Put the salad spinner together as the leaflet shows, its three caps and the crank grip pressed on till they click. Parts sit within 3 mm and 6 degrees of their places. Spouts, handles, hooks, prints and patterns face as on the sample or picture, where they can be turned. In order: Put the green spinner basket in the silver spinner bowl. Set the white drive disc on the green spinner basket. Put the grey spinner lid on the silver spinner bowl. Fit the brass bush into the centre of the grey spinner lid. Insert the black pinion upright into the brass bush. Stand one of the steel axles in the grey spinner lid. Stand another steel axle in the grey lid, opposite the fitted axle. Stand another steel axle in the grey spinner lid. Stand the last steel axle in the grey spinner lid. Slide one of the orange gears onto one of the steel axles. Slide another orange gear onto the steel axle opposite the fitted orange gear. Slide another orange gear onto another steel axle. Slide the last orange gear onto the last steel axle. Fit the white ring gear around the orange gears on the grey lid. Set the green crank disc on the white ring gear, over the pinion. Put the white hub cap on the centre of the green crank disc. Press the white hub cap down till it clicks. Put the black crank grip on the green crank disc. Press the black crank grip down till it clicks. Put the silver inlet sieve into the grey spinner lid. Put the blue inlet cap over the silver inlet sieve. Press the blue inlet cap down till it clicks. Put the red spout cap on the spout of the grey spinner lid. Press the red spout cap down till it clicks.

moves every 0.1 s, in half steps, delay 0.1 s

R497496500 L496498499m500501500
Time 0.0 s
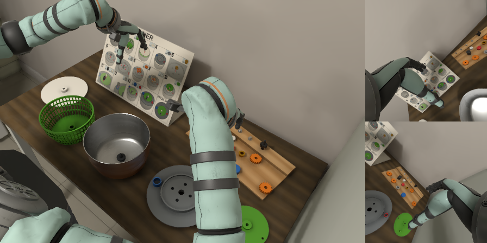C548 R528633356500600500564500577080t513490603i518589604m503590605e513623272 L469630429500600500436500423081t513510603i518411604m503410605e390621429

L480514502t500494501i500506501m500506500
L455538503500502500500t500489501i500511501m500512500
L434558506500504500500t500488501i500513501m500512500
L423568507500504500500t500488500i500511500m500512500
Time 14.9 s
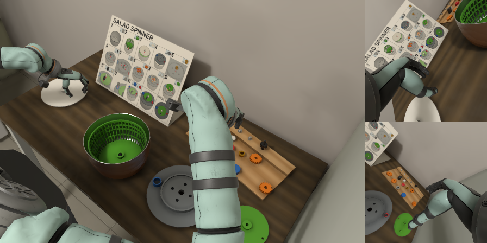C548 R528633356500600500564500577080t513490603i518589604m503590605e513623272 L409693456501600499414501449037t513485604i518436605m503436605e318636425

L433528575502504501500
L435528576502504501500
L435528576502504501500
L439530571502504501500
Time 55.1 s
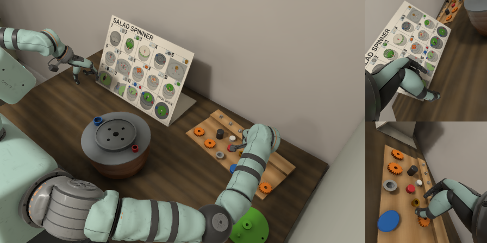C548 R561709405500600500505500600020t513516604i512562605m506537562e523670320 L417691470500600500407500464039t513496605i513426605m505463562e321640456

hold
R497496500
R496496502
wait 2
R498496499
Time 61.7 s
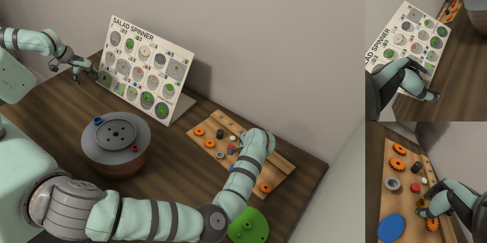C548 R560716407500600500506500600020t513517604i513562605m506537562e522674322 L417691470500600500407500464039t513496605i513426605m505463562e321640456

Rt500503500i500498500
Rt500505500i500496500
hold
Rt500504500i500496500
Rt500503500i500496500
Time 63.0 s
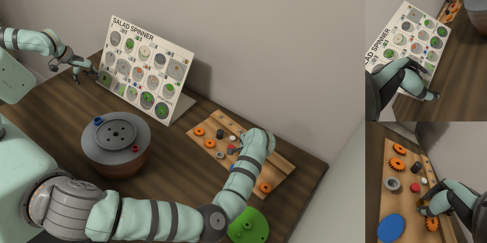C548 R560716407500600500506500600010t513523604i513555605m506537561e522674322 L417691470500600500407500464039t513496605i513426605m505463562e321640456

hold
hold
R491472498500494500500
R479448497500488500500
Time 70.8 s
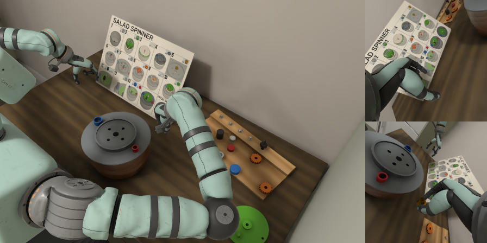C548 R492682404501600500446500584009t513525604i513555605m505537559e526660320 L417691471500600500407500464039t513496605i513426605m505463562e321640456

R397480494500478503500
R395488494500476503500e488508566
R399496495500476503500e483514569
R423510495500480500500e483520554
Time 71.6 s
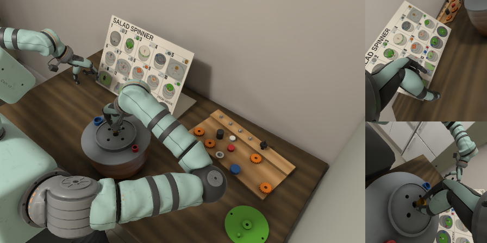C548 R454681403501600500422501563009t513525604i513555605m505537559e522662341 L416691471500600500407500464039t513496605i513426605m505463562e321640456

R500496497
hold
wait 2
R501498496
hold
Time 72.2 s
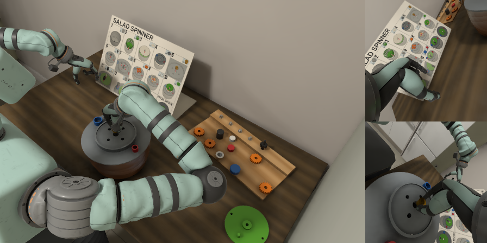C548 R454681403500600500422500563009t513525604i513555605m505537559e522662341 L416691471500600500407500464039t513496605i513426605m505463562e321640456

hold
Rt499503499
hold
hold
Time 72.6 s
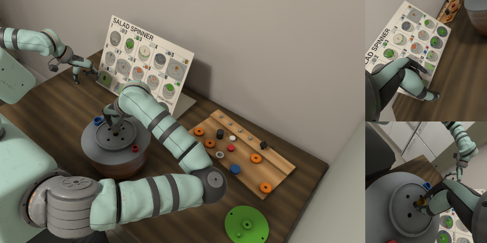C548 R454681402500600500422500563009t512525604i513555605m505537559e522662341 L416691471500600500407500464039t513496605i513426605m505463562e321640456

hold
hold
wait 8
R500504497503500505500
R500510497505500510500
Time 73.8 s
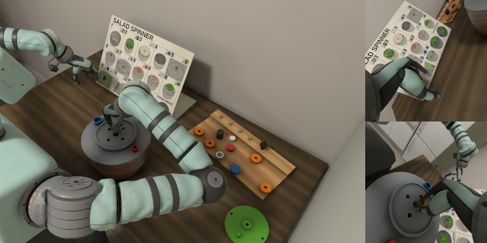C548 R454681402500600500422500563009t512524604i513555605m505537559e522662341 L416691471500600500407500464039t513496605i513426605m505463562e321640456

R501512496505500510500
R500512497505500507500
R500512497
R498510499t501503500
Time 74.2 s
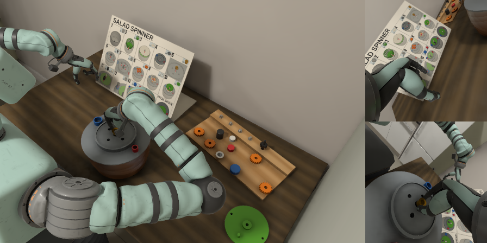C548 R454684402494600503422494562009t512524604i513555605m505537559e521668337 L416691471500600500407500464039t513496605i513426605m505463562e321640456

R498506499
hold
hold
hold
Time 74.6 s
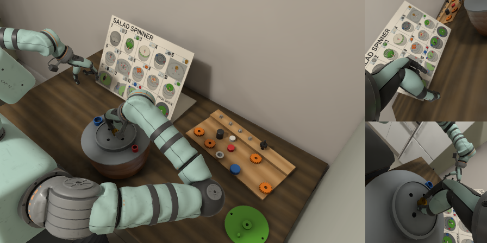C548 R454686402494600504422493562007t512525604i513554605m505537559e521669337 L416691471500600500407500464039t513496605i513426605m505463562e321640456

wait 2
R500494497
R500488497
R500488497
hold
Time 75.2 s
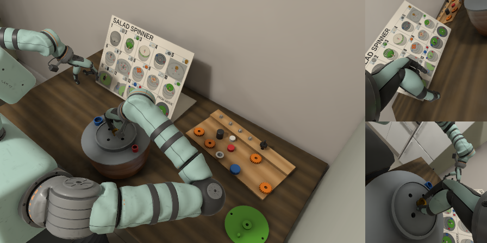C548 R454685402494600503422493562008t512524605i513554605m505537559e521669337 L417691471500600500407500464039t513496605i513426605m505463562e321640456

hold
hold
hold
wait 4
R498500496505498497500
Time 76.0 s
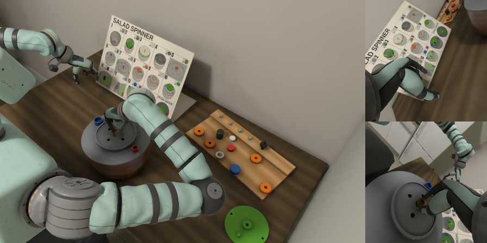C548 R454684402494600504422493562008t512524605i513554605m505537559e521668337 L416691471500600500407500464039t513496605i513426605m505463562e321640456

R498502496511500493500
R500504497508500497500
R500506497
R500504497
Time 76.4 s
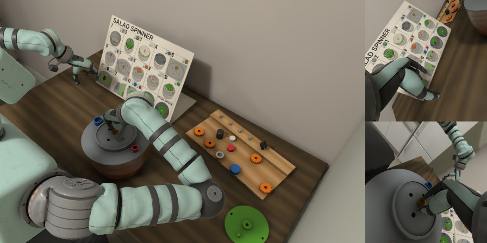C548 R454686402496600509422492562008t512525605i513554605m505537559e521670336 L416691471500600500407500464039t513496605i513426605m505463562e321640456

hold
hold
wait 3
R500496500
R500490500
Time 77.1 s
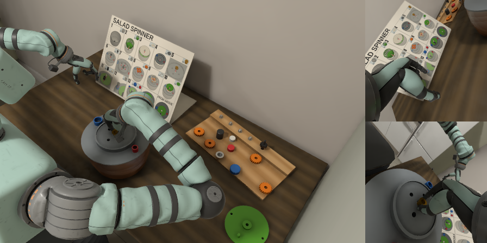C548 R454686402496600509422492561008t512525604i513555605m505537559e521670336 L416691471500600500407500464039t513496605i513426605m505463562e321640456

R500490497
hold
hold
hold
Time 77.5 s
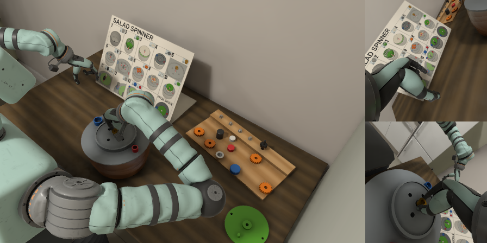C548 R454685402496600509422492561008t513525605i513555605m505537559e521669336 L416691471500600500407500464039t513496605i513426605m505463562e321640456

hold
hold
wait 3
R500498500498500511500
R500500500497500521500
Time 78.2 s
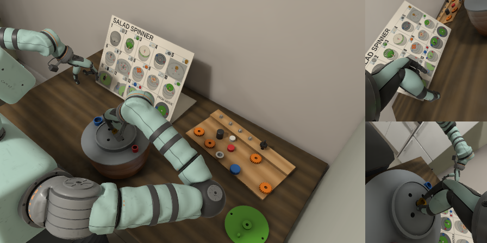C548 R454685402495600508422491561008t513525605i513555605m505537559e521669336 L416691471500600500407500464039t513496605i513426605m505463562e321640456

R501504498498500517500t501503499
R500510497
hold
hold
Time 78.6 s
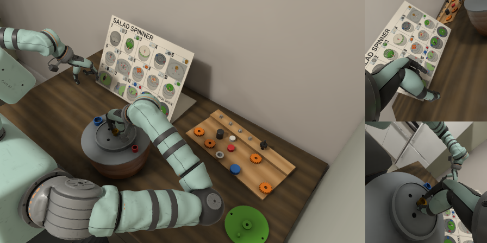C548 R454686402485599507423484562007t512526604i513555605m505537559e521673333 L417691470500600500407500464039t513496605i513426605m505463562e321640456

hold
hold
hold
hold
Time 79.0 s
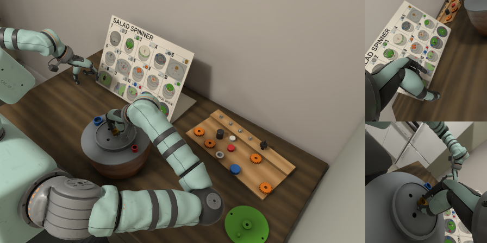C548 R454686402485599507423484562007t512526604i513555605m505537559e521673333 L416691471500600500407500464039t513496605i513426605m505463562e321640456

R498498499
R498492499
hold
R500494497
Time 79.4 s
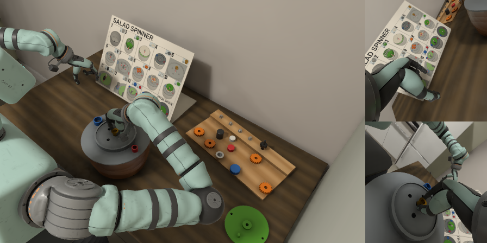C548 R454685403485599507423484562008t513525604i513555605m505537559e521673333 L416691471500600500407500464039t513496605i513426605m505463562e321640456

hold
hold
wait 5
R500494500
R499492504
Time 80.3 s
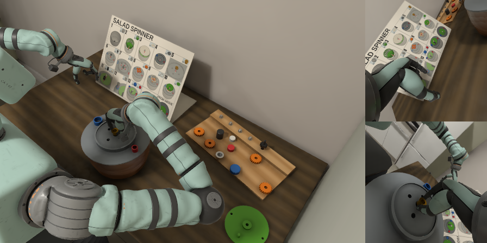C548 R454685403485599507423484562008t513525604i513555605m505537559e521673333 L416691471500600500407500464039t513496605i513426605m505463562e321640456

R497494519
R497498529e490508531
R496500523e490510523
R498502511e492508512
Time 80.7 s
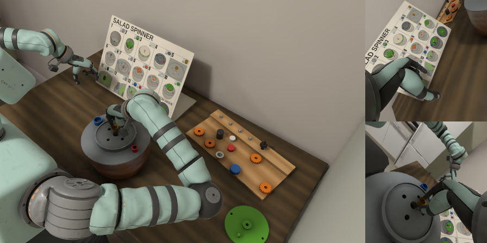C548 R454684406485599507423484562008t513525604i513555605m505537559e520673337 L416691470500600500407500464039t513496605i513426605m505463562e321640456

R500502503
R500502497
hold
Rt500502500
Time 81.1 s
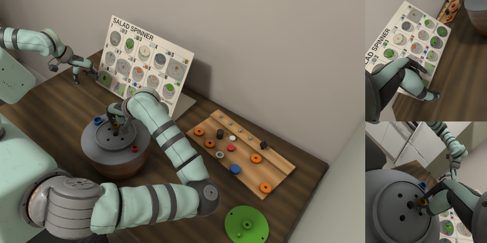C548 R454685409485599507423484562008t513525604i513555605m505537559e519674339 L416691471500600500407500464039t513496605i513426605m505463562e321640456

Rt500501500i500499500
Rt500499500i500501500
Rt500499500i500502500
R500498497t500498500i500502500
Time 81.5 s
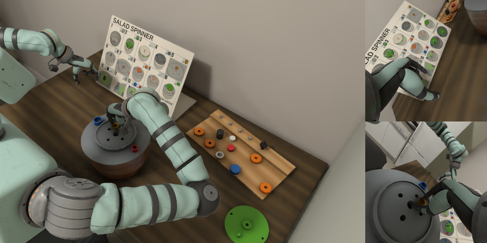C548 R454685409485599507423484562009t513524604i513555605m505537559e519674339 L416691471500600500407500464039t513496605i513426605m505463562e321640456

Rt500497500i500503500
Rt500494500i500505500
Rt500493500m500500502
Rt500493500
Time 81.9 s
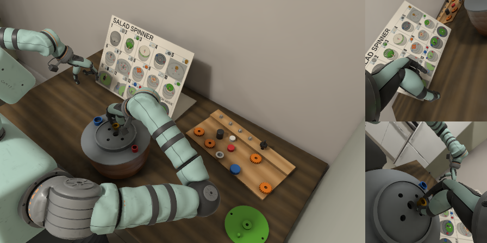C548 R454685409485599507423484562013t513522604i513559605m505537559e519674339 L416691471500600500407500464039t513496605i513426605m505463562e321640456

Rt500494500
Rm500500501
Rm500500501
hold
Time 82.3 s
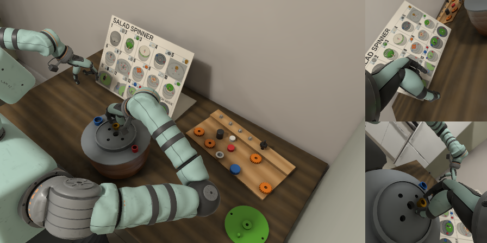C548 R454685409485599507423484562019t513517604i513561605m505537562e519674339 L416691471500600500407500464039t513496605i513426605m505463562e321640456

hold
R498498499497502492500
R498496499493502484500t499497501
R497494500490500481500t499498501
R496494499492500482500t500502500
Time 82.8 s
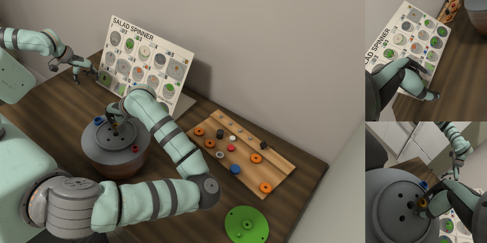C548 R454685409494600503422493563022t513514605i513561605m505537562e519670341 L417691471500600500407500464039t513496605i513426605m505463562e321640456

R497494497496500489500
Rt500503500
hold
Rt500502500i500497500
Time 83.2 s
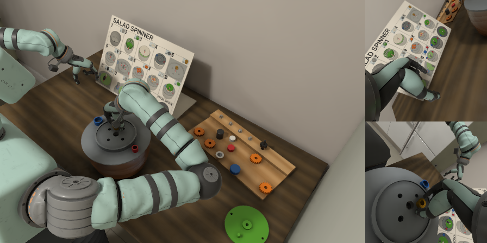C548 R453685409500600500422500563019t513517605i513561605m505537562e519665345 L416691471500600500407500464039t513496605i513426605m505463562e321640456

Rt500505500i500495500
Rt500505500i500495500
Rt500505500i500495500
Rt500505500i500495500
